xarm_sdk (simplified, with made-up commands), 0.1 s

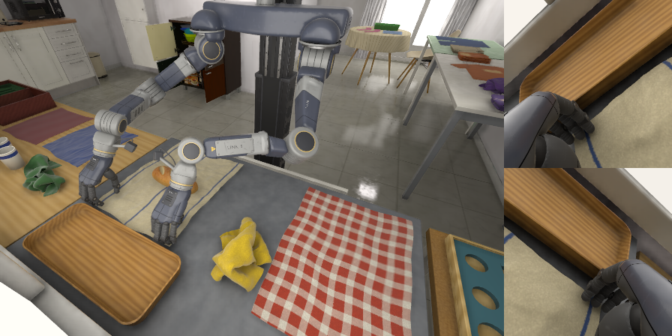R 633 -262 815, 0 1 -100, 100 -1 0, 44, tips 15 17 125, 21 76 125, 4 76 125, -13 77 122, -28 79 109. L 632 7 815, 1 -1 -100, -100 2 -1, 43, tips 15 -18 124, 21 -76 125, 4 -76 125, -12 -77 122, -27 -79 109. Base. Camera 880 383 1364, -69 -34 -64, -45 89 1
right.set_servo_cartesian([632.5, -262.4, 815.0, 179.7, -0.3, 89.2])
right.set_gripper_position(393)
right.move_thumb(15.4, 16.8, 124.7)
right.move_index(20.9, 76.0, 125.1)
right.move_middle(4.1, 76.3, 124.9)
right.move_ring(-12.5, 76.7, 121.9)
right.move_little(-27.5, 79.2, 109.3)
left.set_servo_cartesian([632.2, 7.2, 814.9, -179.6, -0.3, -91.2])
left.set_gripper_position(384)
left.move_thumb(14.9, -17.6, 124.2)
left.move_index(20.9, -76.1, 125.2)
left.move_middle(4.1, -76.0, 125.0)
left.move_ring(-12.4, -77.0, 121.7)
left.move_little(-27.4, -78.9, 109.5)
base.move(0.0, 0.0, 0.0)

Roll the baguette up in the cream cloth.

right.set_servo_cartesian([632.5, -262.3, 808.2, 180.1, 0.0, 89.2])
right.set_gripper_position(384)
right.move_thumb(14.5, 18.0, 123.7)
right.move_index(20.9, 76.1, 125.1)
right.move_middle(4.1, 76.1, 124.6)
right.move_ring(-12.6, 77.0, 121.8)
right.move_little(-27.5, 79.6, 109.3)
left.set_servo_cartesian([632.4, 7.6, 808.1, -180.0, -0.1, -91.1])
left.set_gripper_position(389)
left.move_thumb(14.8, -17.6, 124.5)
left.move_index(20.9, -76.3, 125.0)
left.move_middle(4.1, -75.6, 124.9)
left.move_ring(-12.4, -77.5, 121.6)
left.move_little(-27.3, -79.3, 109.5)
